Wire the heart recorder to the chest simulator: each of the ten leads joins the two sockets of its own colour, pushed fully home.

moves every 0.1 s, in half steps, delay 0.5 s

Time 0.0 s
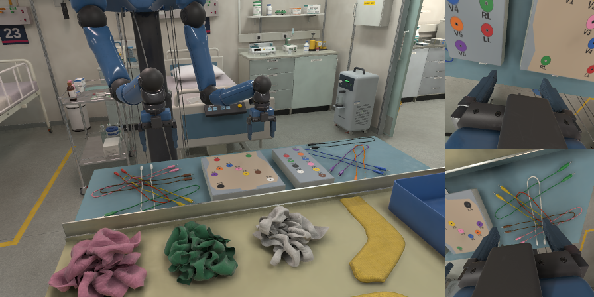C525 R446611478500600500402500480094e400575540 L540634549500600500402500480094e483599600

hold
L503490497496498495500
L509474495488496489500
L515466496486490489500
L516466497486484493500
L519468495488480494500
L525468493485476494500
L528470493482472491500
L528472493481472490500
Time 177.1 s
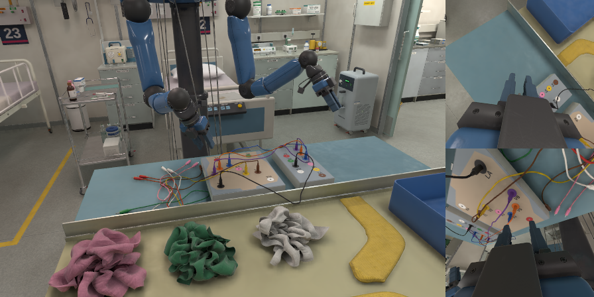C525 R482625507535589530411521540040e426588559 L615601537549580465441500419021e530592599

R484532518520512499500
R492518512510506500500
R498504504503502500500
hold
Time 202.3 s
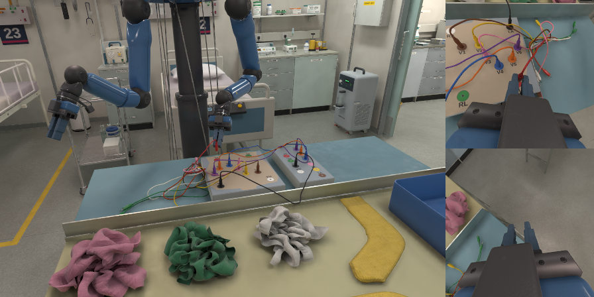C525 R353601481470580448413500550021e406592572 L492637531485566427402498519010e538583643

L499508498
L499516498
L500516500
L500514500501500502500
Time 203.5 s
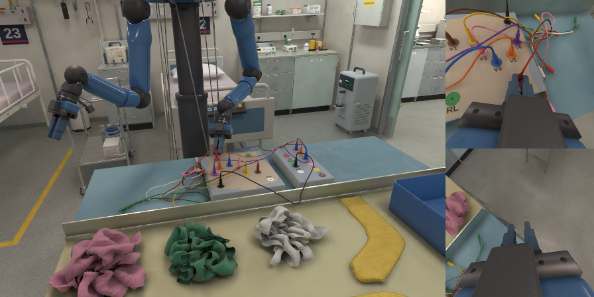C525 R353601481470580448413500550021e406592572 L491644531483564425402500521010e537584642

L501518502
L501518502506500498500
L501516502
hold
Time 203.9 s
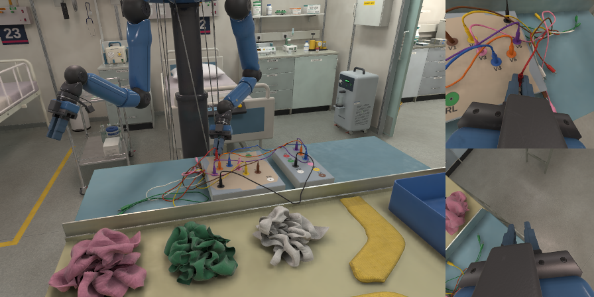C525 R353601481470580448413500550021e406592572 L491645530483564425402500522010e537584642

hold
hold
L501518502507498499500
L501520502
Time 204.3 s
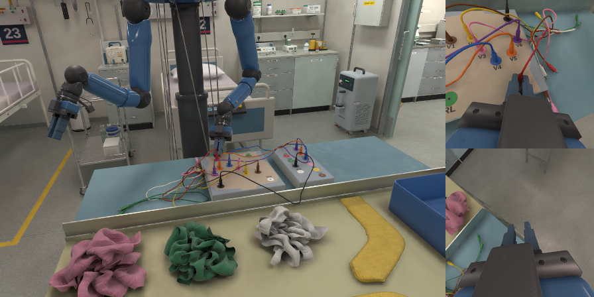C525 R353601481470580448413500550021e406592572 L491646531483564425402500522010e537584641

hold
hold
L501514502
L501508502504500499500
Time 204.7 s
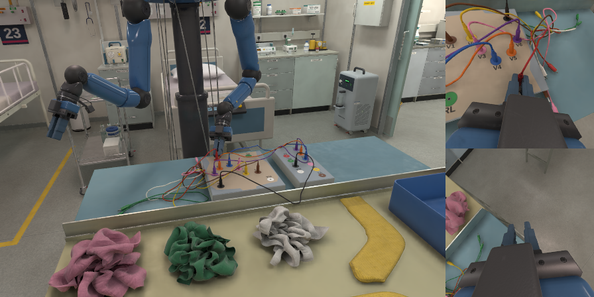C525 R353601481470580448413500550021e406592572 L491647531483564425402500522010e537584641

L500502500
L500498500502500499500
L500496500500500500500
hold
hold
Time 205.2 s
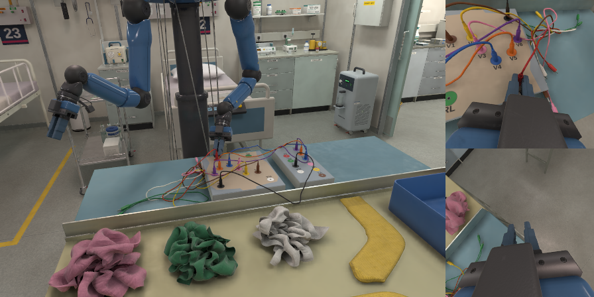C525 R353601481470580448413500550021e406592572 L491647531484564425402500521010e537584641

L500498500498500501511
L500500500
hold
hold
